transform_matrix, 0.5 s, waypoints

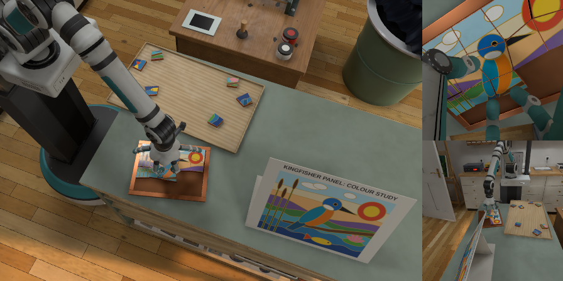R 597 -157 60, 0 0 -100, 38 -92 0, 50, tips 0 -37 147, 112 -36 129, 18 25 147, -18 25 147, -112 -36 129. Base. Camera 842 -515 1113, -11 42 -90, 94 34 4
matrix: 0.925 0.380 0.001 0.597 0.380 -0.925 -0.002 -0.157 0.000 0.002 -1.000 0.060; gripper: 0.050; thumb: 0.000 -0.037 0.147; index: 0.112 -0.036 0.129; middle: 0.018 0.025 0.147; ring: -0.018 0.025 0.147; little: -0.112 -0.036 0.129
base: 0.000 0.000 0.000

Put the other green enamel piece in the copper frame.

matrix: 0.335 0.942 0.001 0.530 0.942 -0.335 0.001 -0.036 0.002 0.000 -1.000 0.064; thumb: 0.000 -0.038 0.147; index: 0.112 -0.036 0.130; ring: -0.019 0.025 0.147
